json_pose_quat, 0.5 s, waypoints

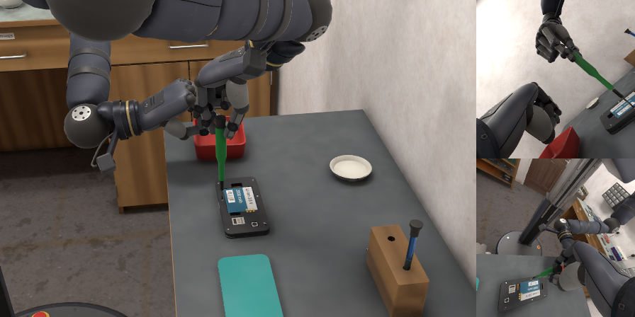R 430 -93 1022, -2 5 -100, -93 37 3, 1, tips 16 37 124, 16 61 125, 7 45 63, -10 43 56, -22 42 51. L 419 21 961, 83 26 -49, -51 2 -86, 0, tips 21 -44 81, 17 -48 124, 6 -44 74, -10 -40 66, -23 -38 60. Base. Camera 509 -868 1489, -6 83 -56, 100 7 -1
{"right": {"position": [0.430, -0.093, 1.022], "rotation": [0.007, -0.561, 0.827, 0.025], "gripper": 0.001, "thumb": [0.016, 0.037, 0.124], "index": [0.016, 0.061, 0.125], "middle": [0.007, 0.045, 0.063], "ring": [-0.010, 0.043, 0.056], "little": [-0.022, 0.042, 0.051]}, "left": {"position": [0.419, 0.021, 0.961], "rotation": [0.430, -0.649, 0.570, -0.264], "gripper": 0.000, "thumb": [0.021, -0.044, 0.081], "index": [0.017, -0.048, 0.124], "middle": [0.006, -0.044, 0.074], "ring": [-0.010, -0.040, 0.066], "little": [-0.023, -0.038, 0.060]}, "base": [0.000, 0.000, 0.000]}

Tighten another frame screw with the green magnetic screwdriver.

{"right": {"position": [0.430, -0.093, 1.023], "gripper": 0.000, "thumb": [0.018, 0.055, 0.117], "index": [0.019, 0.044, 0.119], "ring": [-0.010, 0.042, 0.056], "little": [-0.021, 0.041, 0.051]}, "left": {"index": [0.017, -0.048, 0.125], "middle": [0.006, -0.044, 0.075]}}
